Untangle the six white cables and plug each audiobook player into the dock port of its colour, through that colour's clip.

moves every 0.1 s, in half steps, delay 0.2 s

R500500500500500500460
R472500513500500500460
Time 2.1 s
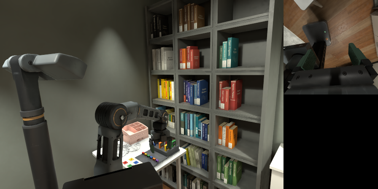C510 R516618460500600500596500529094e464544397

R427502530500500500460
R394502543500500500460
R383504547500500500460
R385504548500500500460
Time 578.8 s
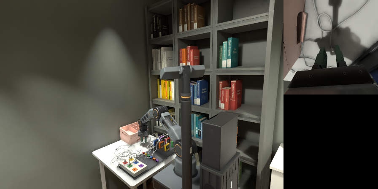C510 R492681613499600500596500473026e528590548

R499532497
R498516499
hold
R500502500500498500500
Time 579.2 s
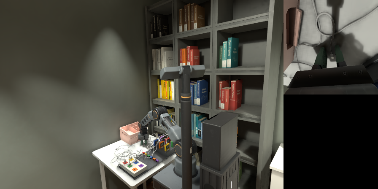C510 R492689612500600499598500479026e527593550

hold
R500502500500500500500
hold
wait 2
R500500500500500500474
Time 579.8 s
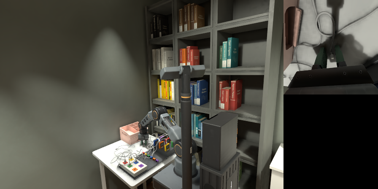C510 R492689612500600500598500480026e527594550

hold
hold
hold
hold
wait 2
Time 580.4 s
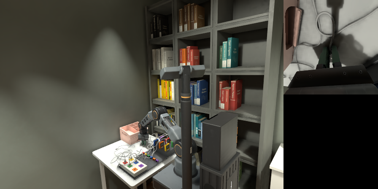C510 R492689612500600500598500480010e527594550

hold
R498456481507478499500
R494418460518452499500
R491416434525432503500
R486452416527424504500
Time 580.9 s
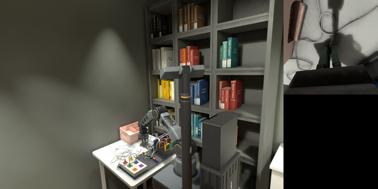C510 R491683610500600503599501490010e527591548

R483484404528420506500
R481506399526422510500
R485532414520436509500
R489550438512458508500
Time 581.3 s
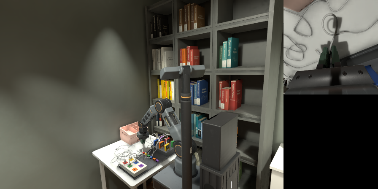C510 R488675590486596522587501549010e533571528

R495540467505478504500
hold
hold
hold
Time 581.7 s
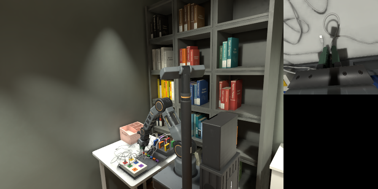C510 R487682581478595524575500566010e532570526

hold
R500500500500500500508
hold
hold
hold
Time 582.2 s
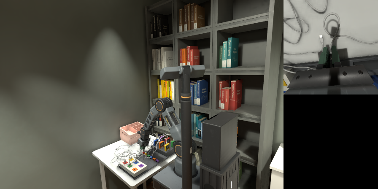C510 R487682581478595524575501566010e532570526

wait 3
R505510494
R510518489
R511516485
R510508489
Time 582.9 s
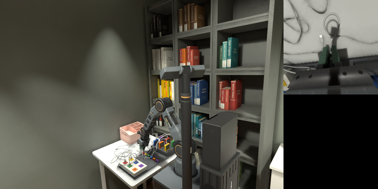C510 R487683581478595524575501566011e532570526

R509498491
R509494491
R510492489495500496500
R511494485489500490500
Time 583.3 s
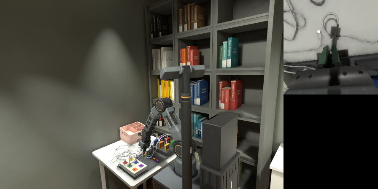C510 R489685579478594524575501566011e532570526

R513496486483500485500
R513498486480500482500
R514502484478500481500
R511504485478500481500
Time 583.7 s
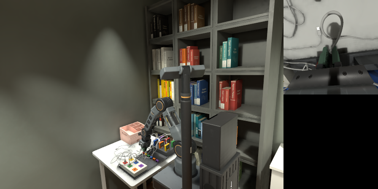C510 R490683577483597519575501566011e533569525

R510506489480500482500
R509504491481500484500
R505502494487500490500
R504500495
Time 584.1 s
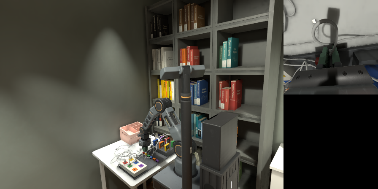C510 R493684575495600505576500565011e531571527

hold
hold
hold
R501502498500500500490
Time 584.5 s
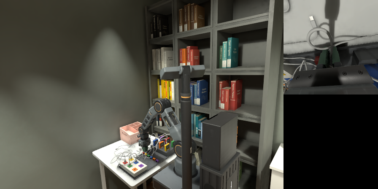C510 R493684574500600500576500565011e530572528

hold
R499500502
R489496515
R476492528
R480492524
R491496509
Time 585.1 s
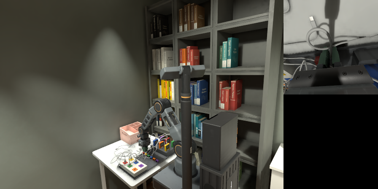C510 R493684575500600499576500566010e529573529

hold
hold
hold
hold
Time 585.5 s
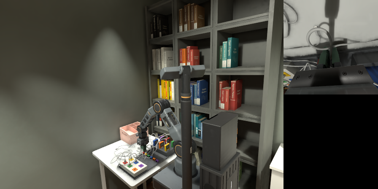C510 R490683578500600499576500566010e528574530

R500506500500500500509
R500512500
R499516502
R500514500
hold
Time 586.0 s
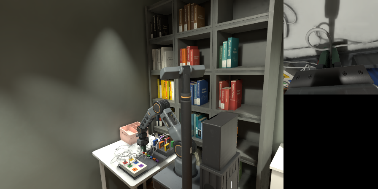C510 R490684578500600500576500565010e528574531

R501508498500500500509
hold
hold
hold
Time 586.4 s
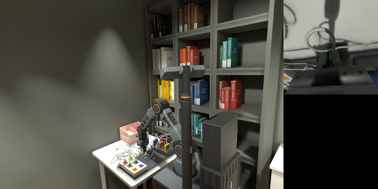C510 R490686578500600500576500565011e527575531

R500500500500500500490
R500496500
R500480500
R500462500
R502452501
R502456501
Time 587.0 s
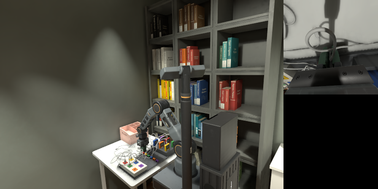C510 R490684578500600500576500565011e528575531

R500472500
hold
hold
hold
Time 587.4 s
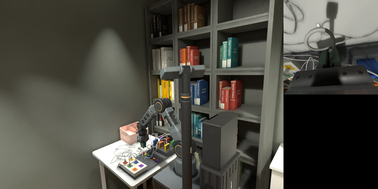C510 R490676578499600500576500565010e531571527

R504514495500500500508
R510528489
R513534486
R510532487
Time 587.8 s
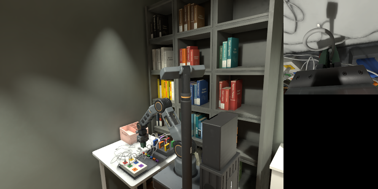C510 R490677577500600500576500566010e530572528

R509528491
R506520492
R508508493
R509500491
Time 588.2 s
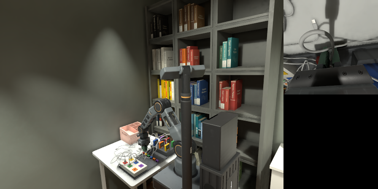C510 R492683575500600500576500565011e530572529

R509498491
R510500489
hold
hold
